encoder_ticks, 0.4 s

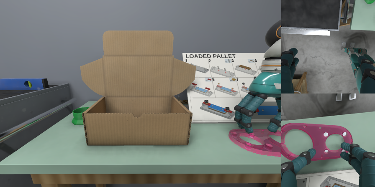R joints 115 75 -123 99 -69 57 127, 471 -329 908, -1 3 -100, 4 100 3, 54, tips 0 -36 146, 12 35 147, -12 35 147. L joints 60 110 -20 97 -65 114 -71, 328 480 1190, 0 0 -100, 0 -100 0, 126, tips 0 75 145, 12 -74 147, -12 -74 147. Torso joints 470. Base. Head 0 14. Camera 201 0 1070, 97 0 -25, 0 -100 0
3361,2899,651,3178,1266,2702,3490,54,0,-36,146,12,35,147,-12,35,147,2729,3304,1825,3155,1303,3349,1236,126,0,75,145,12,-74,147,-12,-74,147,470,0,0,2048,2049,2211

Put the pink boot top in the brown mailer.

3357,2937,644,3180,1262,2707,3475,54,0,-36,146,12,35,147,-12,35,147,2729,3305,1825,3155,1303,3349,1235,126,0,75,145,12,-74,147,-12,-74,147,470,0,0,2048,2050,2211
